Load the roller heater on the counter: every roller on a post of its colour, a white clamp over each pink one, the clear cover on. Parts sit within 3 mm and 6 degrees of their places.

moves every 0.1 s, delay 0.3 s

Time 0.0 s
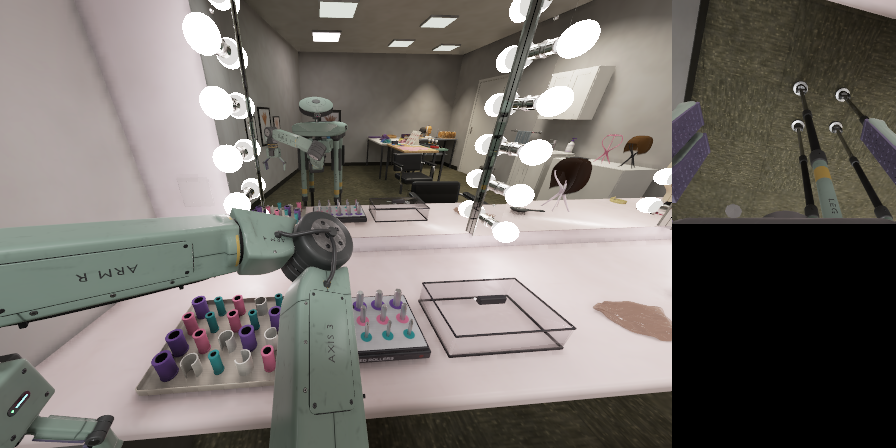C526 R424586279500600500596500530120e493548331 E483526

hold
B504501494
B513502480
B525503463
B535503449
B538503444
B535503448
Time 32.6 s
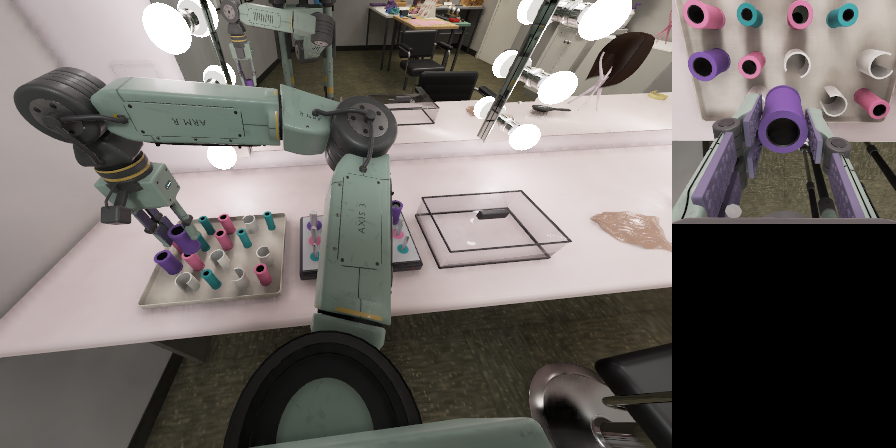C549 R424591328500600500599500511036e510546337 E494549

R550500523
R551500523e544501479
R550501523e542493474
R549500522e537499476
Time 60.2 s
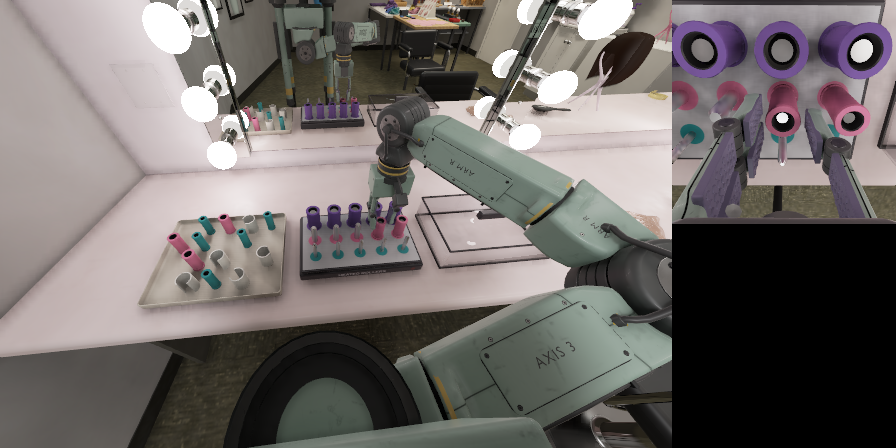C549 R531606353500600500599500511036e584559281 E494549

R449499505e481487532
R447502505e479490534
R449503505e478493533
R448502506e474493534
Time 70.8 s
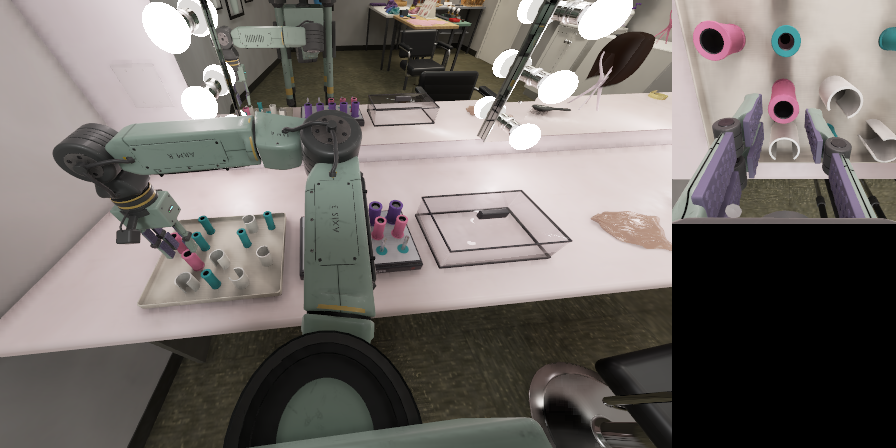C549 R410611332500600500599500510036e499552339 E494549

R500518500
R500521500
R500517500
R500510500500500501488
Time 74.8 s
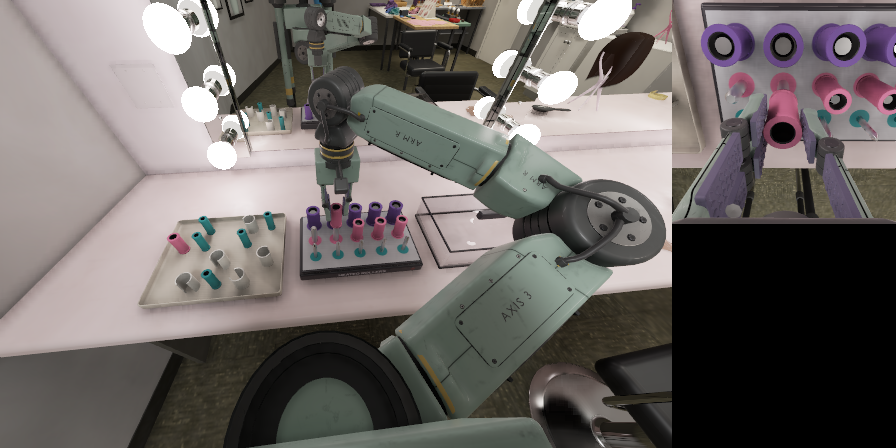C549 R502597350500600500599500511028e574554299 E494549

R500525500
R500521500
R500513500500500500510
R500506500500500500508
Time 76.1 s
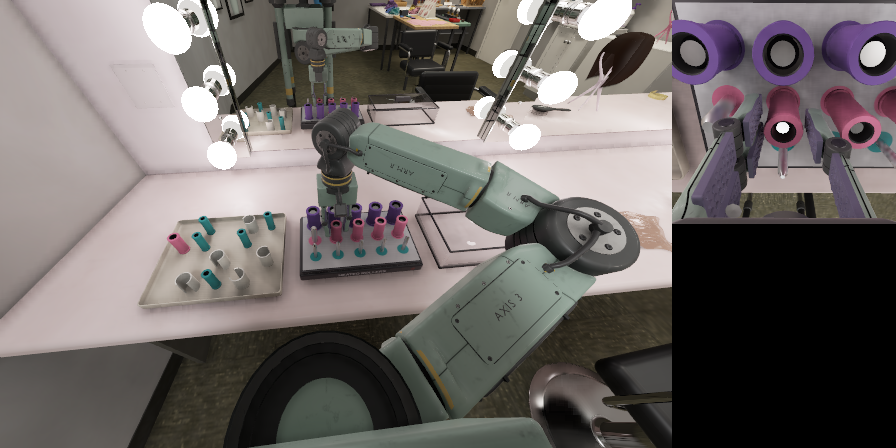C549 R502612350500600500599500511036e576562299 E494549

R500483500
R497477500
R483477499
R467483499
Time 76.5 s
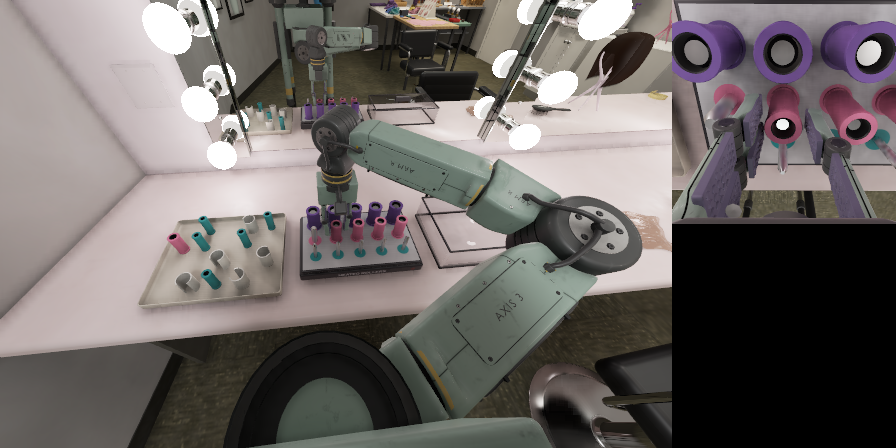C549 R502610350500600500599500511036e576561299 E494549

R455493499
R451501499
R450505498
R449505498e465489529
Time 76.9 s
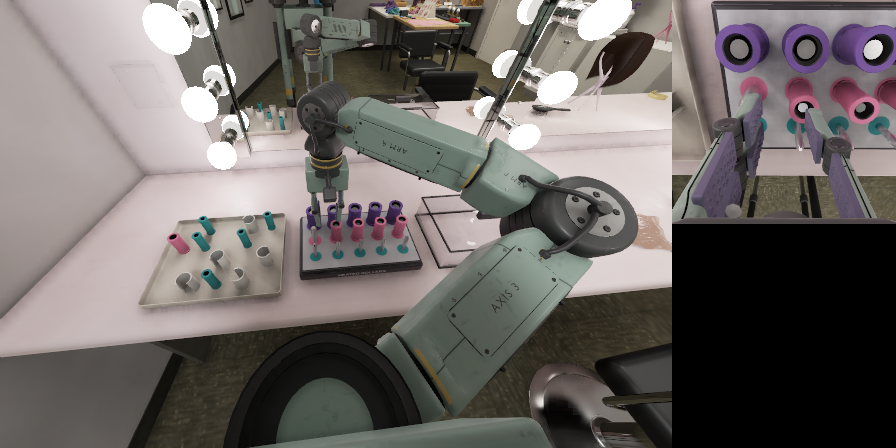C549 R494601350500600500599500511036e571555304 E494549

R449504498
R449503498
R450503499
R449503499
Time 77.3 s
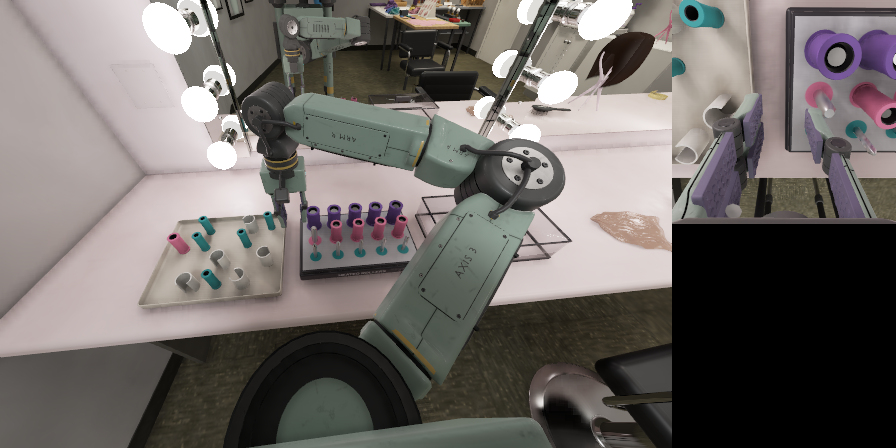C549 R473602349500600499599500510036e557551318 E494549

R448503498
R449503498
R449503499
R450503499
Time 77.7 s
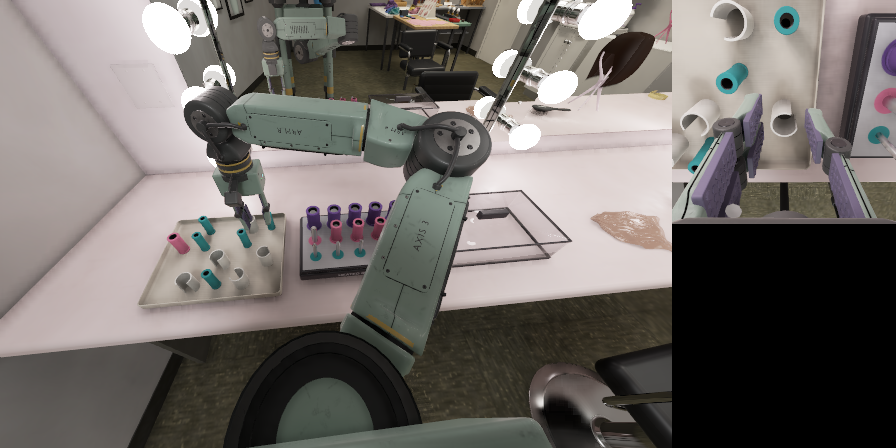C549 R450603348501600499599500510036e538548329 E494549

R449503498
R450503498
R450503499
R450503499
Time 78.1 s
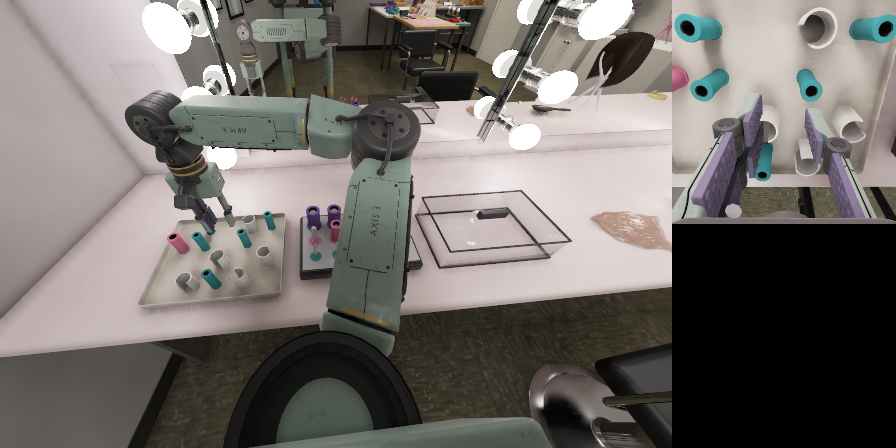C549 R428605347501600499599500510036e517548336 E494549

R456507499
R462510499
R477511500
R490510500
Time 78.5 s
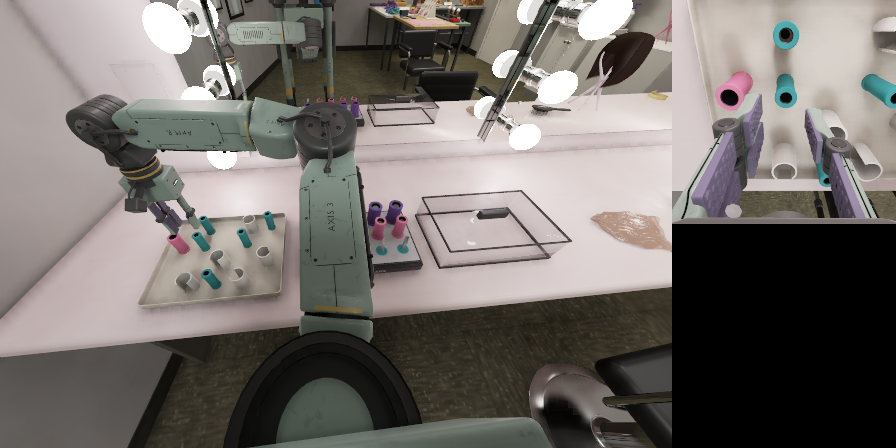C549 R405606346501600499599499510036e495549338 E494549

R498507501
hold
hold
hold
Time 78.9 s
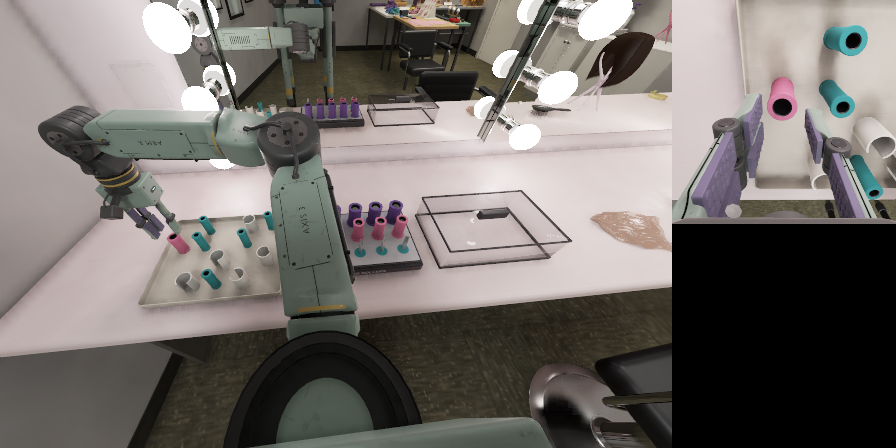C549 R394610346501600500599499510036e484553338 E494549

R500505500
R500511500
R500517500
R500521500
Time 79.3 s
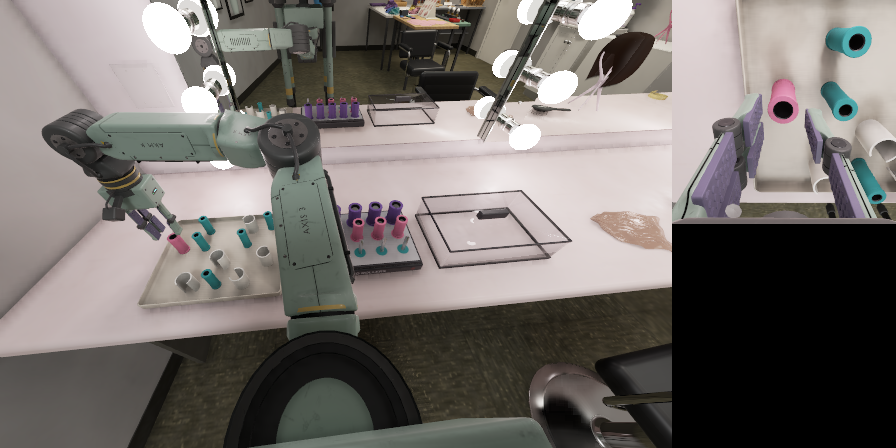C549 R394611346500600500599500511036e484553338 E494549

R500518500
R500510500500500500488
R500505500
hold
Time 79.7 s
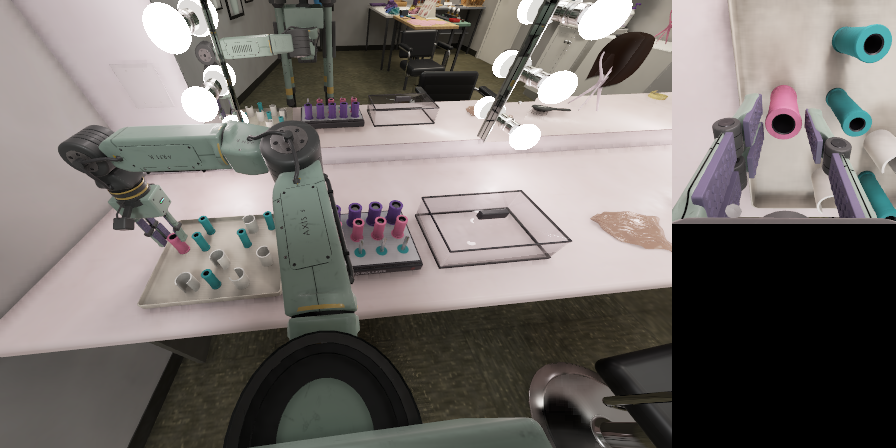C549 R394619346500600500599500510036e484556339 E494549

R500501500
R500500500
R500495500
R500487500
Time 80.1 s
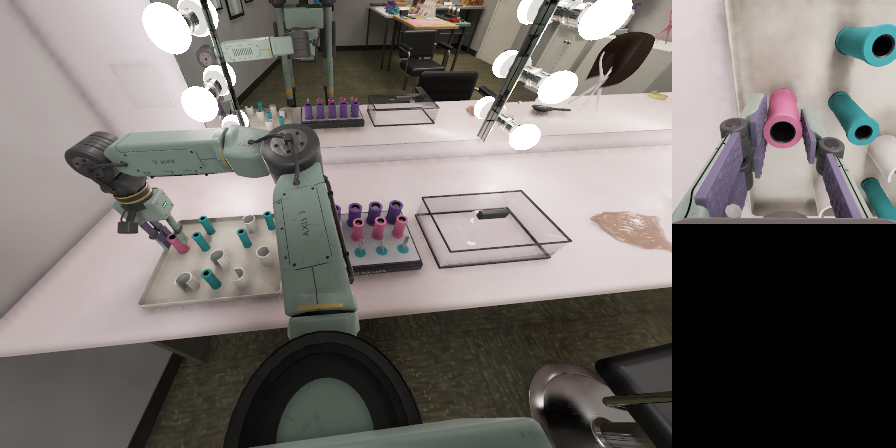C549 R394621346500600500599500510028e484558339 E494549

R500473500
R502462500
R508456500
R516454501e514474493
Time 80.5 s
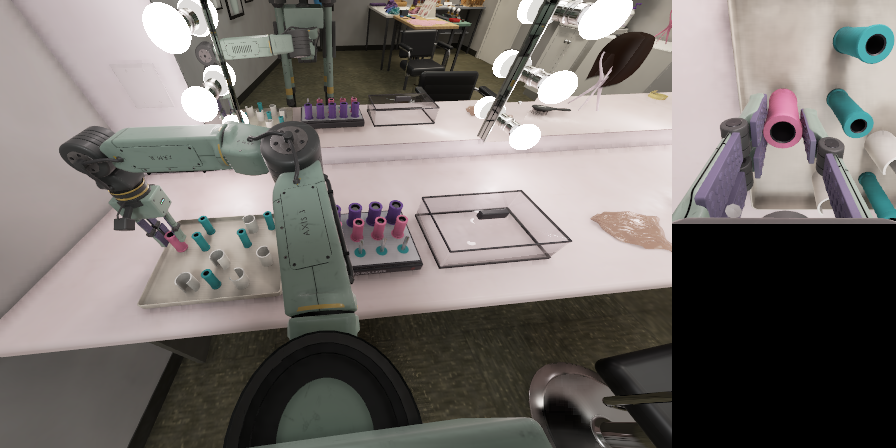C549 R394617346500600500599500510028e484556339 E494549

R529463501
R541473500
R548484501
R551492501
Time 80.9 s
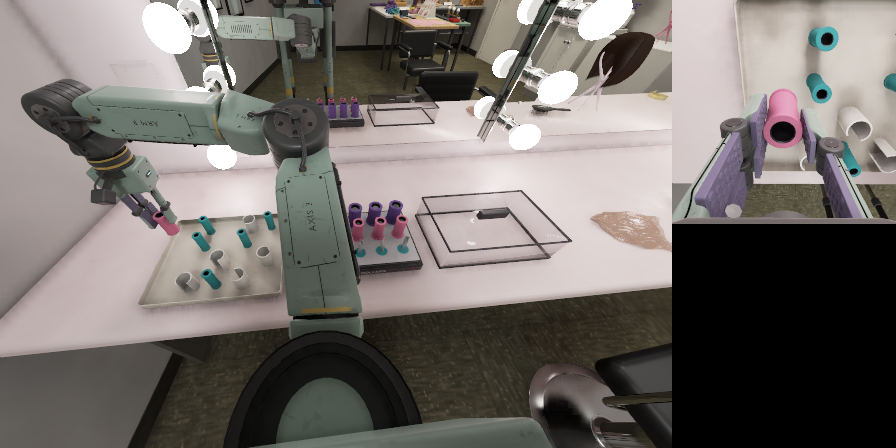C549 R399598346500600500599500510028e487547336 E494549

R552497501
R553499501
R553501501
R554501501
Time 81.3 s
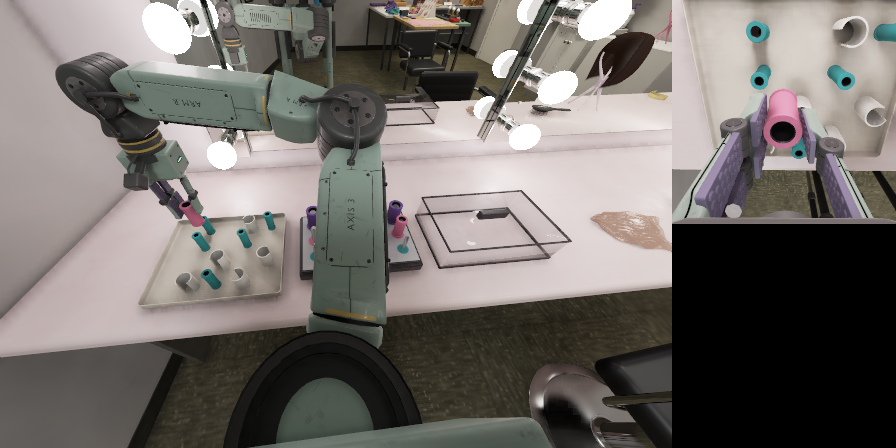C549 R420592346499600500599501511028e507542335 E494549

R553501501
R552501501
R552501502e544505478
R554501502
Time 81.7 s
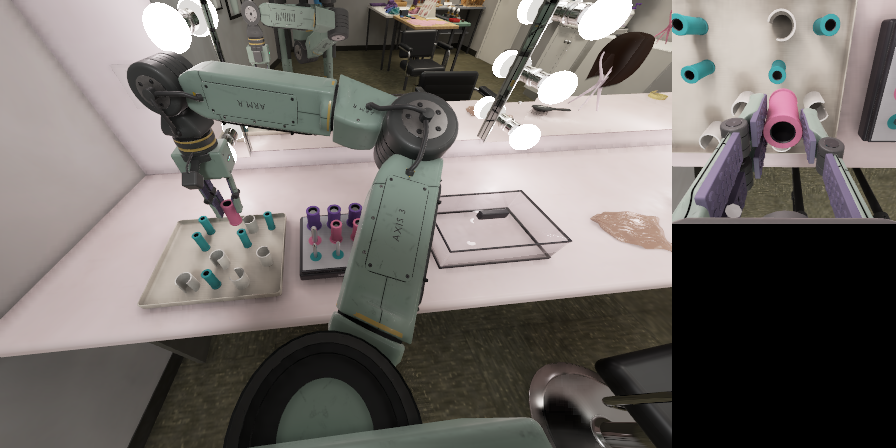C549 R443591347499600500599501511028e529543331 E494549

R553500501
R551500501
R547503501
R541506501
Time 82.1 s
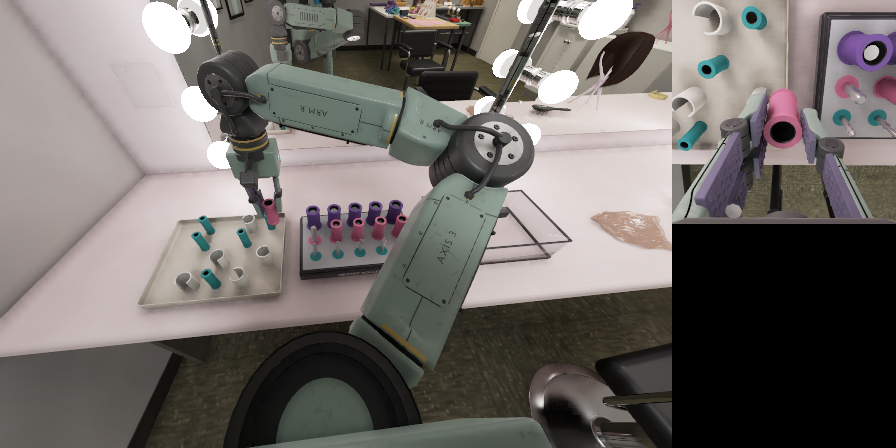C549 R466591348499600500599501511028e549546322 E494549

R526509501
R513510501
R504507500
hold
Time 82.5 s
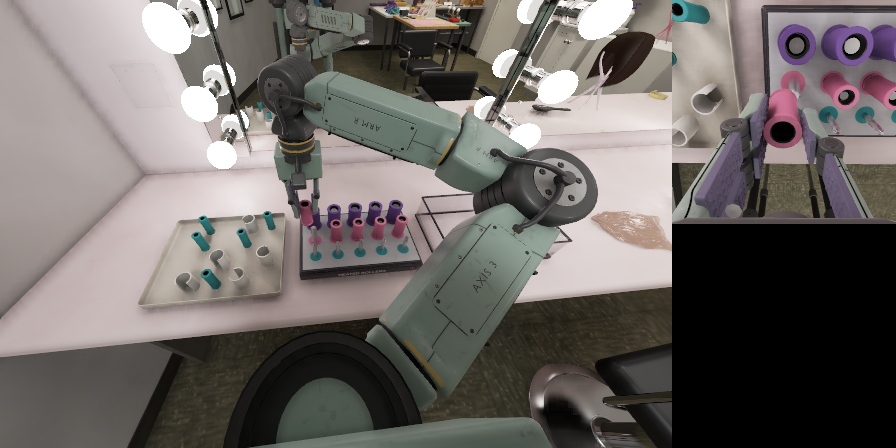C549 R485593348499600500599501510028e564552311 E494549

R500500500
hold
R500501500
R500505500
R500510500
R500515500
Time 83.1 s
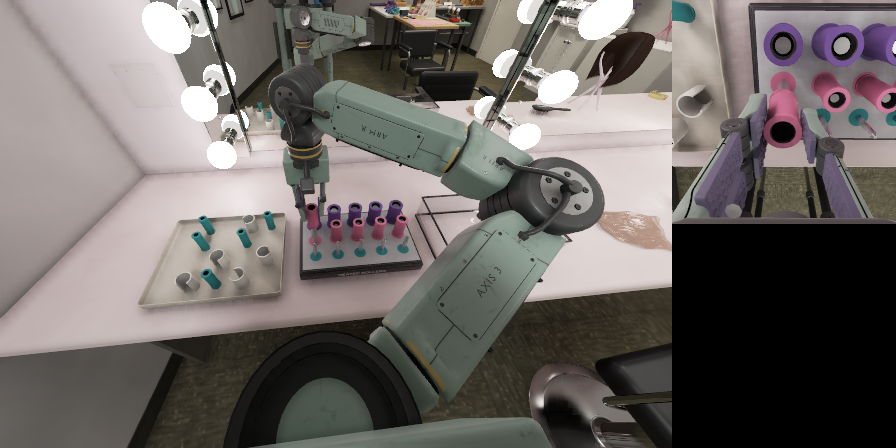C549 R487595348500600500599500510028e567554309 E494549

R500519500
R500524500
R500526500e503509500
R500521500
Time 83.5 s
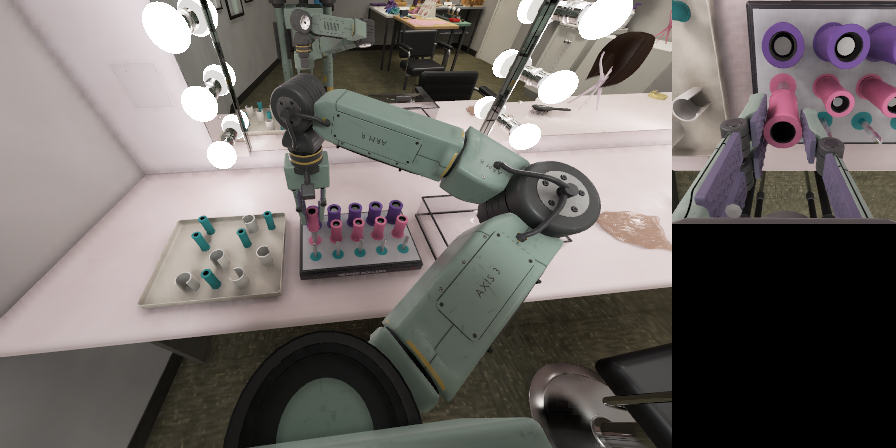C549 R487599348500600500599500510028e567556309 E494549

R500513500501500500510
R500507500501500500508
R500502500500500500500
hold
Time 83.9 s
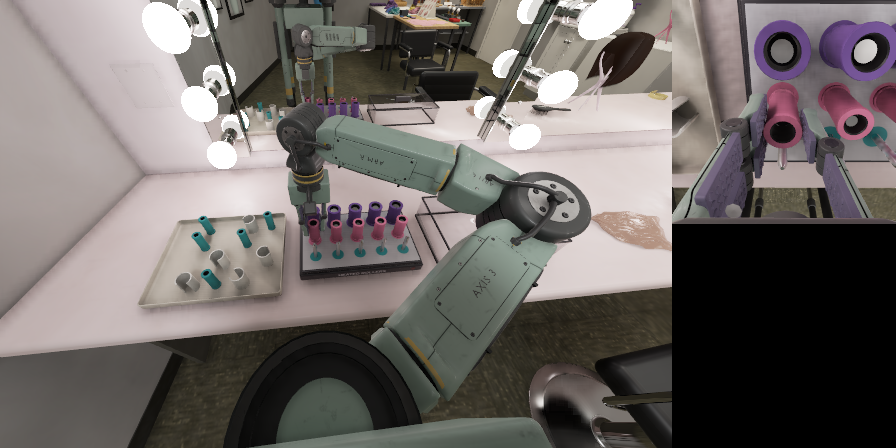C549 R487610348500600500599500510028e568560309 E494549

hold
hold
R500496500
R500491500
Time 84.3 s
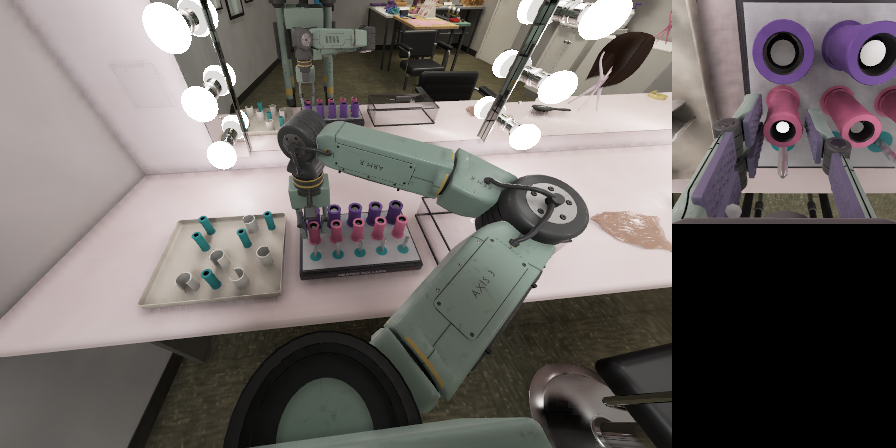C549 R487612348500600500599500511036e569561310 E494549

R500483500
R498477502
R485478508
R470485515500500500494
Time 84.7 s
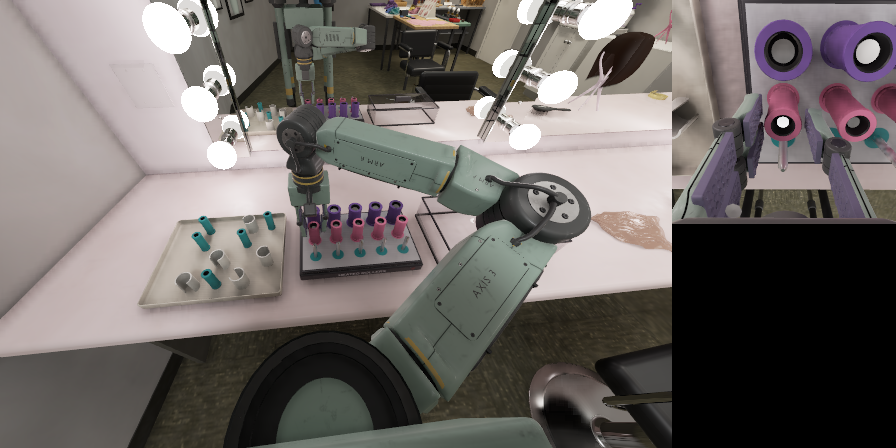C549 R487609348500600500599500511036e568560309 E494549

R461496521
R457505524
R456510524
R456511523
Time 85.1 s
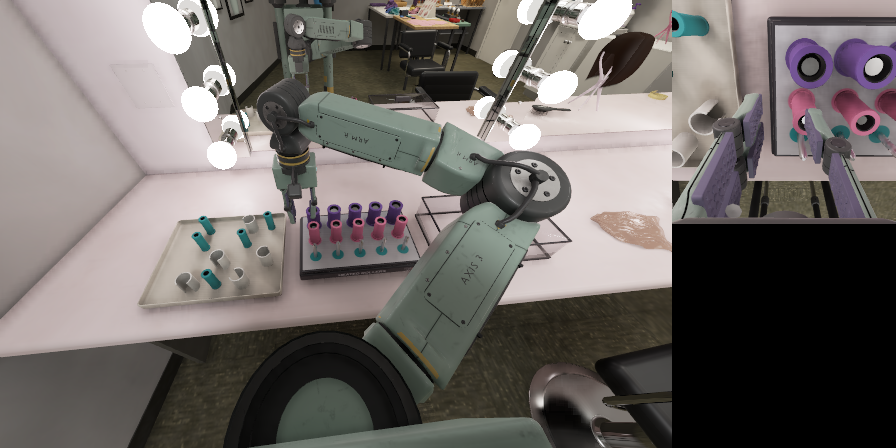C549 R479601353500600500599500510035e562555314 E494549

R461513520
R467516517
R479516512
R490513506
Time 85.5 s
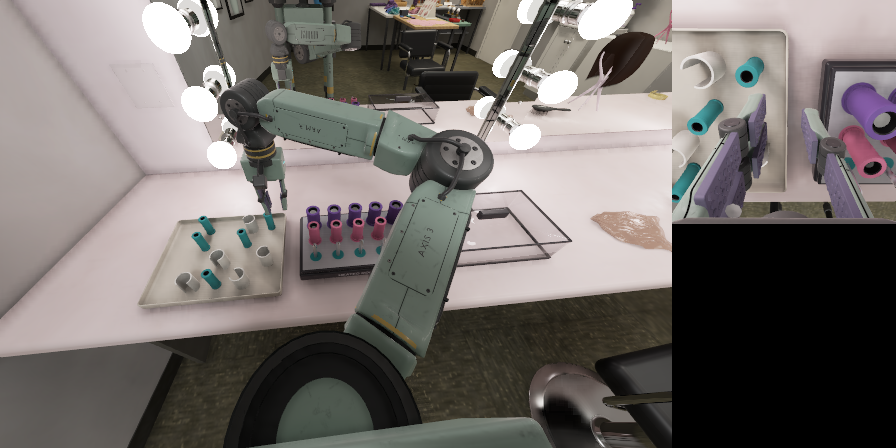C549 R460605363500600499599500510030e545554328 E494549

R497507502
R500503500
hold
hold
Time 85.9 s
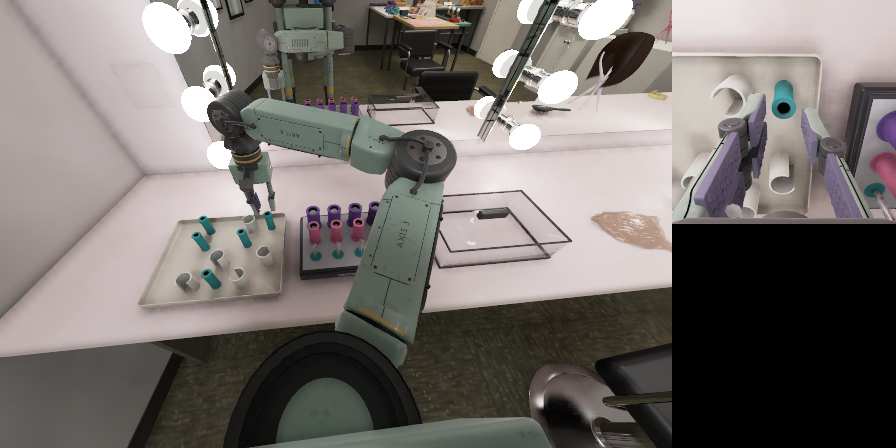C549 R452611367500600500599500510030e535557333 E494549

R501505500
R501511501
R500517501
R500521500
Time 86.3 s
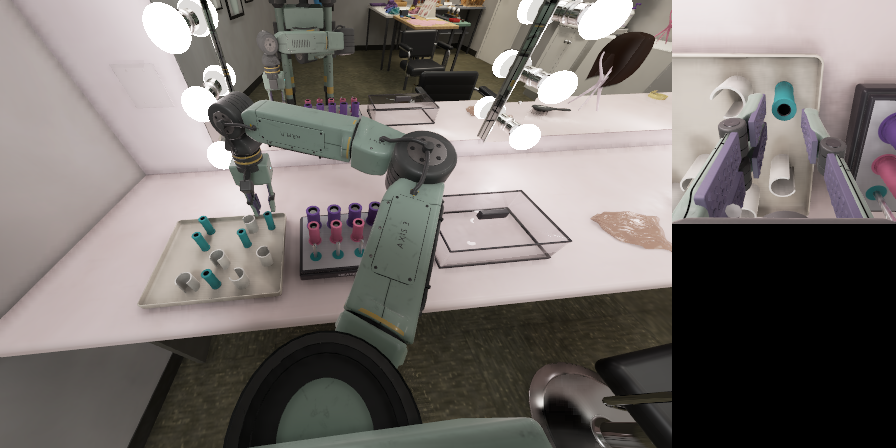C549 R452611367500600500599500510030e535558333 E494549

R500517499
R500510500500500500488
R500505500
hold
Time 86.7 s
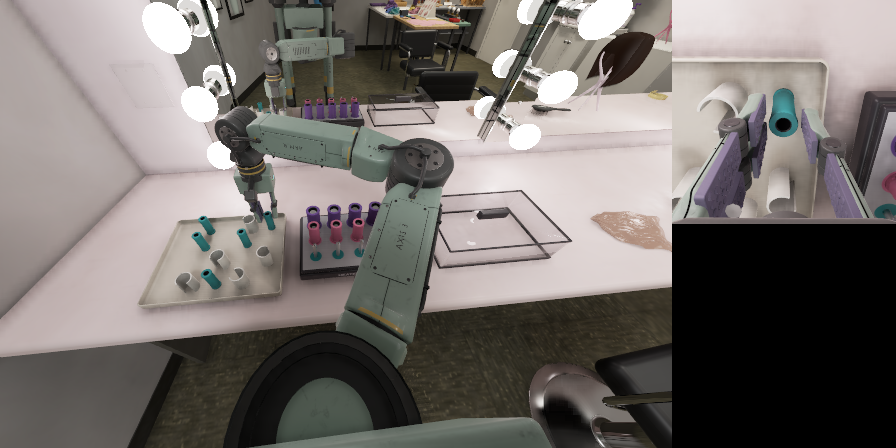C549 R452619367500600500599500510030e536561334 E494549

R500501500
R500500500
R500494500
R500486500
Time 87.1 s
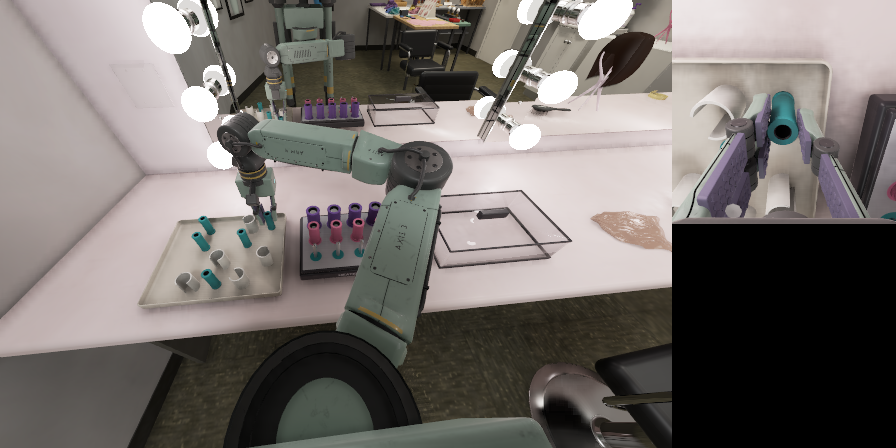C549 R452621367500600500599500510022e536562334 E494549

R500472500
R502460500
R508454498
R518454495
